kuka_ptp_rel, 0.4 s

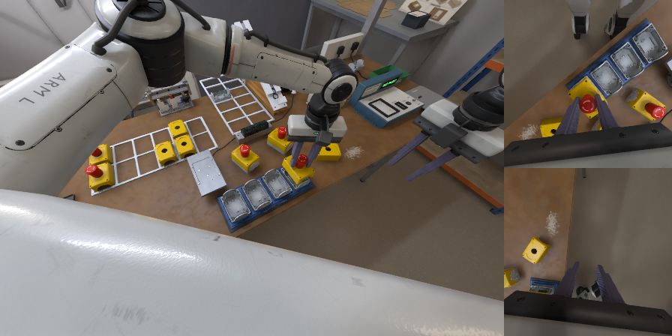R joints 67 57 -58 100 80 -104 87, 462 -329 168, -1 0 -100, -76 -65 0, 43. L joints 98 -5 -111 70 107 -73 -99, 464 -69 111, -1 0 -100, -17 98 0, 35. Torso joints 371. Base. Head 13 57. Camera 138 15 547, 53 12 -84, 22 -98 0

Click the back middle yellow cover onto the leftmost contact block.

R: PTP_REL {A1 0.06, A2 -0.03, A3 0.01, A4 -0.02, A5 0.02, A6 -0.07, A7 0.01}
L: PTP_REL {A1 -2.47, A2 -0.84, A3 -1.78, A4 -1.42, A5 -1.20, A6 2.15, A7 -0.32}
L: GRIP(25.5)
